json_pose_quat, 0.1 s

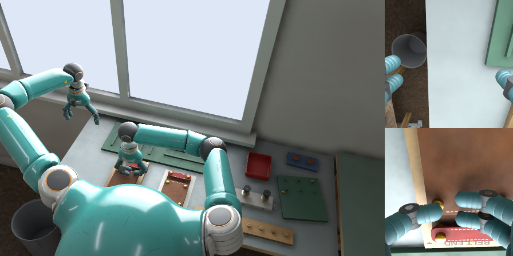R 383 143 39, 0 0 -100, -1 100 0, 12, tips 0 -15 128, 12 14 131, -12 14 130. L 527 405 131, 0 1 -100, -1 -100 -1, 106, tips 0 62 145, 12 -61 147, -12 -61 147. Base. Camera -392 -209 1158, 69 12 -71, 23 -97 7
{"right": {"position": [0.383, 0.143, 0.039], "rotation": [0.001, 0.003, -1.000, 0.001], "gripper": 0.012, "thumb": [0.000, -0.015, 0.128], "index": [0.012, 0.014, 0.131], "middle": [-0.012, 0.014, 0.130]}, "left": {"position": [0.527, 0.405, 0.131], "rotation": [0.005, -1.000, 0.005, -0.002], "gripper": 0.106, "thumb": [0.000, 0.062, 0.145], "index": [0.012, -0.061, 0.147], "middle": [-0.012, -0.061, 0.147]}, "base": [0.000, 0.000, 0.000]}

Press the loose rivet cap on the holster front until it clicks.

{"right": {"position": [0.382, 0.142, 0.034], "rotation": [0.002, 0.003, -1.000, 0.001], "gripper": 0.013, "thumb": [0.000, -0.016, 0.130], "middle": [-0.012, 0.014, 0.131]}, "left": {"position": [0.527, 0.405, 0.130]}}
